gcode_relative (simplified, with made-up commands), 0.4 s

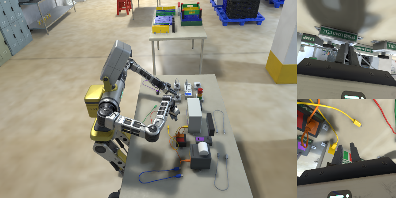R 462 12 117, 22 17 -96, -75 65 -5, 22. L 477 419 49, 81 0 -59, 1 100 0, 13. Base. Camera 442 -1187 1208, -10 79 -60, 99 8 -7

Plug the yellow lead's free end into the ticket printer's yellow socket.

T1 G91 G1 X-30.5 Y3.6 Z-1.6 A1.7 B1.6 C25.3 S21.6
T2 G91 G1 X0.0 Y0.0 Z0.0 A0.0 B0.0 C0.0 S0.0
